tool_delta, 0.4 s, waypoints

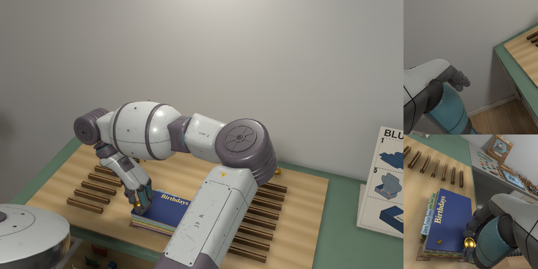R -178 898 862, 0 100 0, 74 0 -67, 17, tips 21 38 153, 34 76 155, 9 76 154. L -709 742 991, 0 100 0, -21 0 -98, 119, tips 21 13 152, 30 -130 154, 6 -130 154. Base. Camera 985, 0 61 80, 100 -1 0

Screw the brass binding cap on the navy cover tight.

R501500500499500589483t503523493i498489496m499490496 L500500500 B500500500
